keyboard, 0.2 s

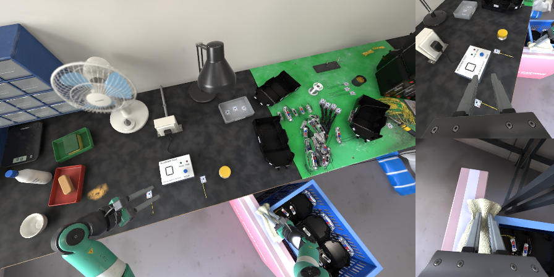R 327 923 -80, -27 86 42, 84 0 54, 14. L -206 613 17, 51 74 43, 65 0 -76, 30. Base. Head 0 69. Camera 1511, 0 93 36, 100 0 0

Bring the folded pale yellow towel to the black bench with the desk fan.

R> d2 r12 s2 x3
